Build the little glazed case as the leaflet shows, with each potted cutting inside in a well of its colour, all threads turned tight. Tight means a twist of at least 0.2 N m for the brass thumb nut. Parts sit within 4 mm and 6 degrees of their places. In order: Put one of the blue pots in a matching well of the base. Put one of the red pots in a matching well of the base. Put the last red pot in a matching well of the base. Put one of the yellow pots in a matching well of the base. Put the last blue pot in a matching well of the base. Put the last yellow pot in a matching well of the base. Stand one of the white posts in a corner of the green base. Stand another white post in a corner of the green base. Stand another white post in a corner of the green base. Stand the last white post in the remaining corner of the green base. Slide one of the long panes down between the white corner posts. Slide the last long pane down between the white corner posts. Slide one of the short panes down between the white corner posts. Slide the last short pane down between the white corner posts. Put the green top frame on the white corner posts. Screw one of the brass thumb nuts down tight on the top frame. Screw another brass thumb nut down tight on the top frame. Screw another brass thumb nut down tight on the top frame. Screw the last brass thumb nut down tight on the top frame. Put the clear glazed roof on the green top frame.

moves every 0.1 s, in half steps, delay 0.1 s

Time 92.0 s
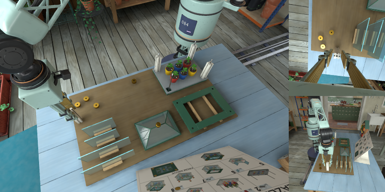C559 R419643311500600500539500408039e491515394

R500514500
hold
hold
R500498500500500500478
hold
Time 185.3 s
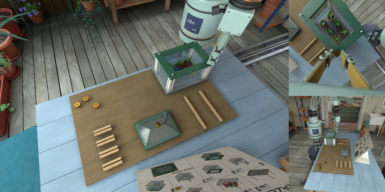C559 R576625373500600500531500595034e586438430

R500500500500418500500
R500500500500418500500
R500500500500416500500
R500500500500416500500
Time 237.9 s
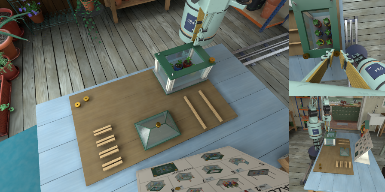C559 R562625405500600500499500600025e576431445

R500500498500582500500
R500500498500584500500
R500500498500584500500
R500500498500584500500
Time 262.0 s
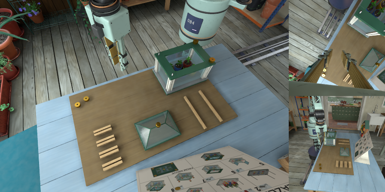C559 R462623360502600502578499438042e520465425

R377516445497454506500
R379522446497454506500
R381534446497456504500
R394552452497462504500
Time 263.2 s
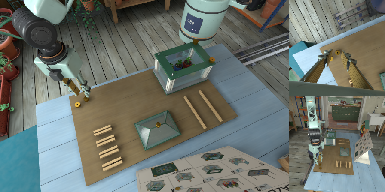C559 R421651342500600501599500487042e494506411

hold
hold
R503518492
R507534485
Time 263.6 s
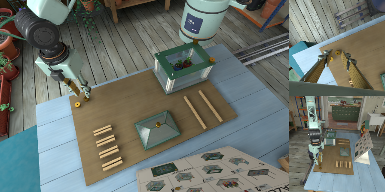C559 R421651342500600500599500487042e494507411

R506540487
R503530496
R500522500498500500500
R500522500
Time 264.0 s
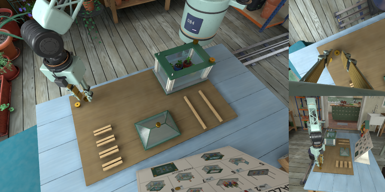C559 R422658340500600501599500486042e493511409

R500514500
hold
hold
R500498500500500500460
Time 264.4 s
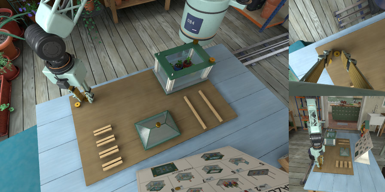C559 R422661340500600500599500486042e493512409

R500498500500500500460
R500500500500500500460
hold
R500500500500500500468
hold
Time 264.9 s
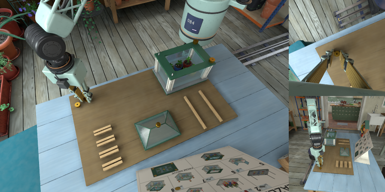C559 R422661340500600500599500486025e493512409

hold
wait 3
R500476500
R502446500
R508408501500496500500
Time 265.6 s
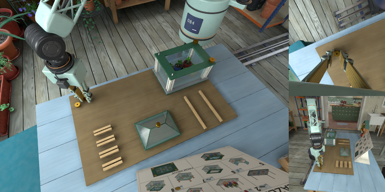C559 R422658340500600500599500486025e494509410

R516390501500490500500
R530374503502480498500
R546374505502470498500
R566384507502458498500
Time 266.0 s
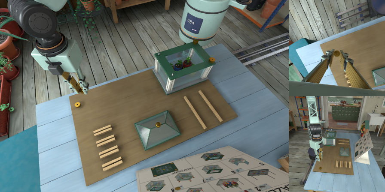C559 R426634340499600499600501497025e502491415

R584396510502446498500
R598416510505438497500
R608434512505430497500
R611454512505428497500
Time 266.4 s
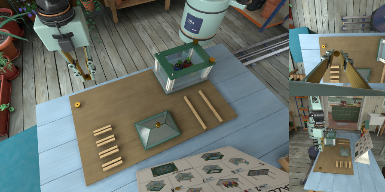C559 R444614342498600499593502536025e517471421

R611468512503428496500
R611482512503428496500
R611490512505426495500
R611494512505426497500
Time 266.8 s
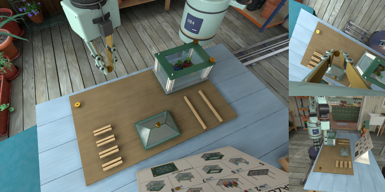C559 R467608345498600499562502578025e532458424

R611496512503428496500
R611500512503428496500
R611500512503428496500
R613504513503428496500
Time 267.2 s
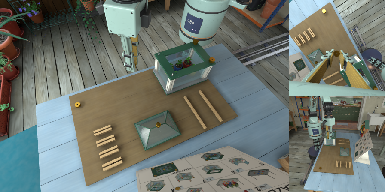C559 R490607348498600499514501599025e545450427

R613504513503426496500
R611508512503426496500
R608514512503430496500
R598520510501438496500
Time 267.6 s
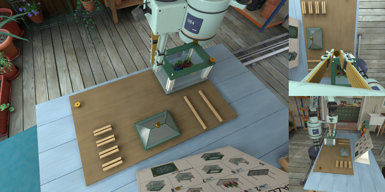C559 R514608351498600500462499592025e557444429

R580528509501448494500
R548536506501468494500
R520540501503486496500
R504540501
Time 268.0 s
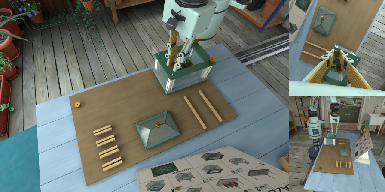C559 R528614352499600500435500576025e561445426

R500534500
R500520500
R500506500498500500500
hold
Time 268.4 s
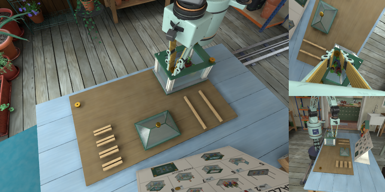C559 R528620352500600500435500576025e560447423

hold
hold
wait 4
R500502498
R502506498
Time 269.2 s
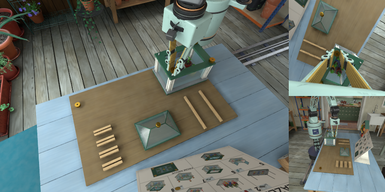C559 R528620352500600500435500576025e560447423

R502510498
R500512500
R500512500
R500512500
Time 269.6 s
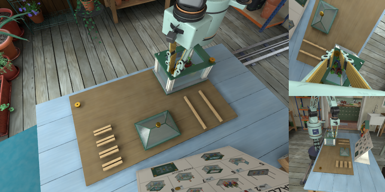C559 R528622352500600500435500576025e559448422

R500510500
R500510500
R500512500
R500512500
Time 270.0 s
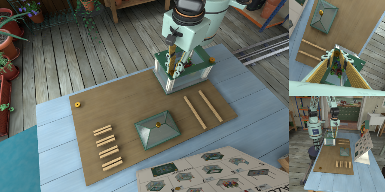C559 R528624352500600500435500576025e559449421

R500508500
R500506500
hold
hold
R500500500
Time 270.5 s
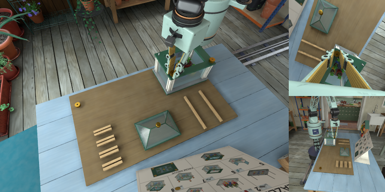C559 R528625352500600500435500576024e558449420

hold
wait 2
R500502500500532500505
R500504500500564500500
R500506500500578500500
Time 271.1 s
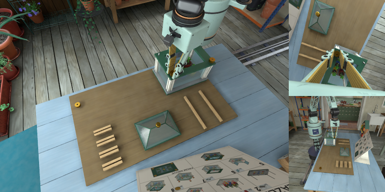C559 R528625352500600500453500588024e558449420

R500506500500582500500
R500506500500584500500
R500506500500586500500
R500506500500586500500
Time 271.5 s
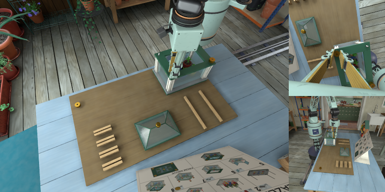C559 R528625352500600500512500599024e558449420

R500506500500582500500
R500506498500562500500
R500506498500540500500
R500506498500530500500
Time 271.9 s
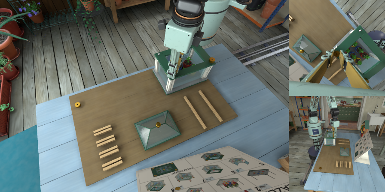C559 R528625352500600500555500584024e558449420

R500506500500528500500
R500506498500528500500
R500506498500528500500
R500506498500528500500
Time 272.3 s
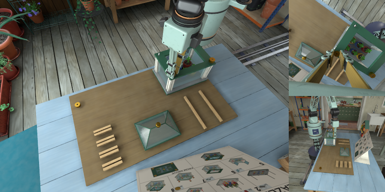C559 R528625352500600500571500571024e558450420

R500506498498532500500
R500506498500554500500
R500506498500574500500
R500506498500582500500
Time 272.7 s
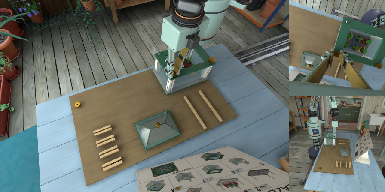C559 R528625352500600501592500540024e559450420

R500506498498584500500
R500506498498586500500
R500506498498586500500
R500506498500584500500
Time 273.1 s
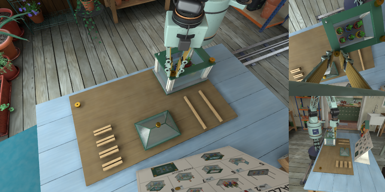C559 R528625352500600500598500479024e558449420

R500506498500584500500
R500506498500586500500
R500506498498586500500
R500506498500584500500
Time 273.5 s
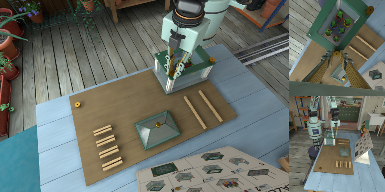C559 R528625352500600500567500426024e559449420

R500506498500584500500
R500506498500586500500
R500504498498586500500
R500504498498584500500
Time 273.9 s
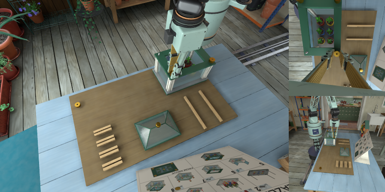C559 R528625352500600500511500401024e558450420

R500504500498584500500
R500504498498586500500
R500504498500586500500
R500504498500584500500
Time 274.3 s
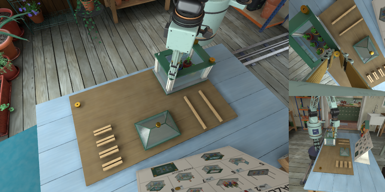C559 R528625352500600500451500413024e558450420

R500504500498584500500
R500504500498586500500
R500504500500586500500
R500504500500584500500
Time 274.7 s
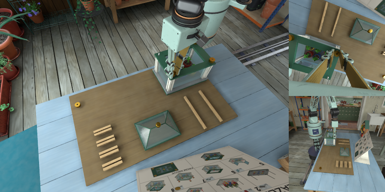C559 R528625352500600500410500457024e558449420

R500504500500584500500
R500504500500586500500
R500504500500570500510
R500504500500510500500
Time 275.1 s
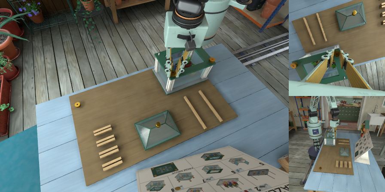C559 R528626352500600500401500514024e558449420

R500504500500450500500
R500504500500420500500
R500500500500416500500
R500500500500416500500
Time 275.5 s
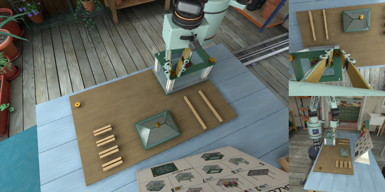C559 R528626352500600500405500468034e558450420

R500500500500416500500
R500500500500416500500
R500500500500416500500
R500500500500418500500
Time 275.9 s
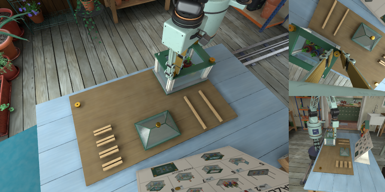C559 R528626352500600500442500419034e558450420

R500500500500418500500
R500500500500418500500
R500500500500416500500
R500500500500416500500
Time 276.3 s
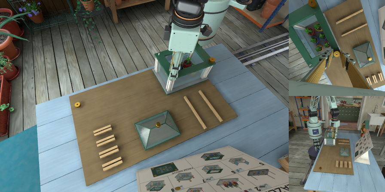C559 R528626352500600500499500400034e558450420

R500502500500418500500
R500502500500418500500
R500500500500418500500
R500500500500416500500
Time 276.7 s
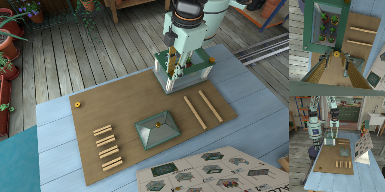C559 R528626352500600500556500417034e558450420

R500500500500416500500
R500500500500416502500
R500500500500418502500
R500500500500418500500
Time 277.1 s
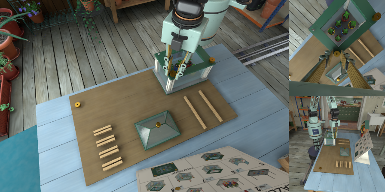C559 R528626352500600500594500465034e558450420

R500500500502418500500
R500500500500418500500
R500500500500416500500
R500500502500416500500
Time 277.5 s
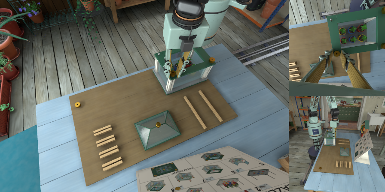C559 R528626352500600500597500526034e558450420

R500500500500418500500
R500500500500418500500
R500500500500416500500
R500500500500416500500
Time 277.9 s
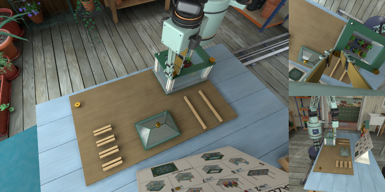C559 R528626352500600500564500577034e558450420

R500500500500418500500
R500500500500418500500
R500500500500416500500
R500500500500418500500
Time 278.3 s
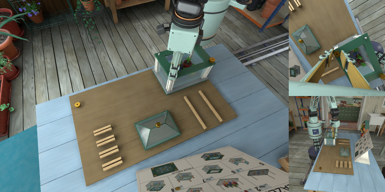C559 R528626352500600500508500600034e558450420

R500500500500418500500
R500500500500418500500
R500500500500416500500
R500500500500416500500
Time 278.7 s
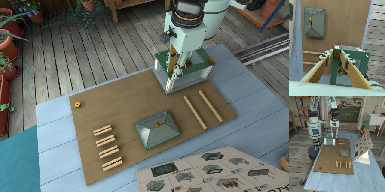C559 R528626352500600500450500586034e558450420

R500500500500430500500
R500500500500462500500
R500500500500488500500
hold
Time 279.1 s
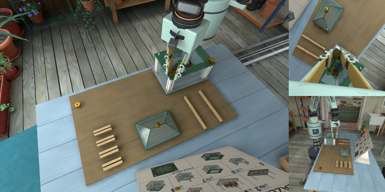C559 R528626352500600500424500565034e558450420

hold
R500500500500536500486
R500500500500570500500
R500500500500584500500
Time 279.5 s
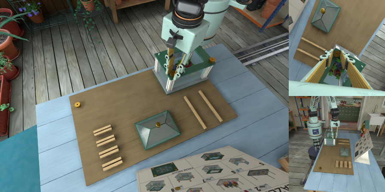C559 R528626352500600500443500582024e558450420

R500500500500582500500
R500500500500584500500
R500500500500584500496
R500500500500582500500
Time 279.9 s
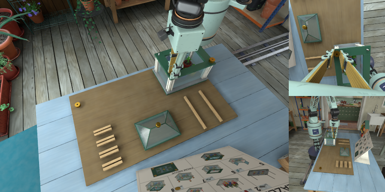C559 R528626352500600500500500600024e558450420

R500500500500582500500
R500500500500584500500
R500500498500584500500
R500500498500584500500
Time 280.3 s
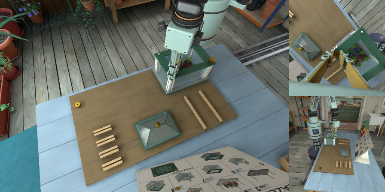C559 R528626352500600500558500582024e558450420

R500500498500582500500
R500500500500582500500
R500500498500584500500
R500500498500584500500
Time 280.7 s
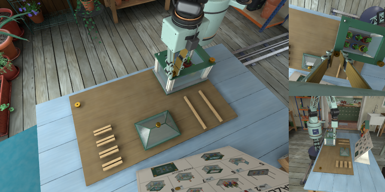C559 R528626352500600500594500534024e558450420

R500500498500584500500
R500500498500582500500
R500500498500582500500
R500500498500584500500
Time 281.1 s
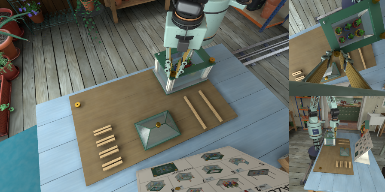C559 R528626352500600500596500473024e558450420

R500500500500584500500
R500500500500582500500
R500500500500584502500
R500500498500584502500
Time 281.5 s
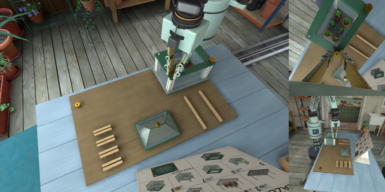C559 R528626352500600500563500422024e558450420

R500500498500582500500
R500500500500582500500
R500500500498584500500
R500500500498584500500
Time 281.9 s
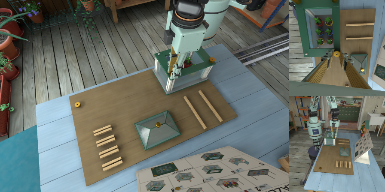C559 R528626352500600500507500400024e558450420

R500500500500582500500
R500498500500582500500
R500498500500584500500
R500498500498584500500
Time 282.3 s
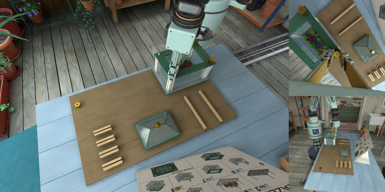C559 R528626352500600500448500414024e558450420

R500498500500584500500
R500498500500582500500
R500498500500582500500
R500498500498582500500
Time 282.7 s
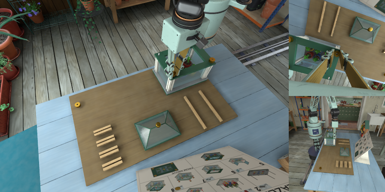C559 R528626352500600500408500460024e558450420

R500498500498584500500
R500498500500584500500
R500498500500562500510
R500498500500502500500
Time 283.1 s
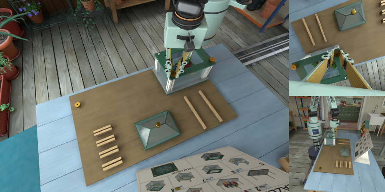C559 R528626352500600500401500515024e558450420

R500498500500444500500
R500498500500418500500
R500500500500416500500
R500502500500416500500
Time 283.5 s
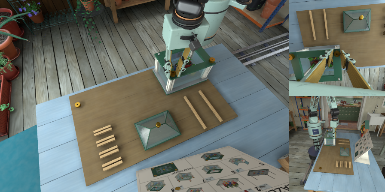C559 R528626352500600500406500467034e558450420

R500502500500416500500
R500500500500416500500
R500500500500416500500
R500500500500416500500
